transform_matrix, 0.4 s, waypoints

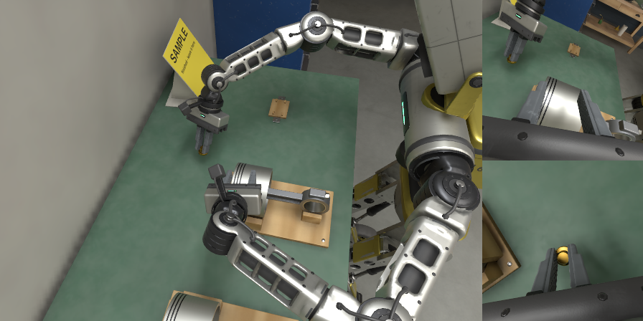R 607 34 67, 13 43 -89, 91 -41 -6, 16. L 457 197 199, 3 -89 -45, -99 -10 13, 44. Base. Camera 360 641 878, 13 -58 -81, -98 -20 -1
right matrix: 0.387 0.912 0.135 0.607 0.806 -0.406 0.431 0.034 0.447 -0.058 -0.892 0.067; gripper: 0.016
left matrix: 0.160 -0.987 0.029 0.457 -0.439 -0.098 -0.893 0.197 0.884 0.130 -0.449 0.199; gripper: 0.044
base: 0.000 0.000 0.000

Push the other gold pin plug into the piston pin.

right matrix: 0.442 0.895 0.060 0.530 0.545 -0.321 0.774 0.100 0.712 -0.309 -0.630 0.171; gripper: 0.000
left matrix: 0.161 -0.987 0.029 0.458 -0.440 -0.098 -0.893 0.197 0.883 0.131 -0.450 0.199
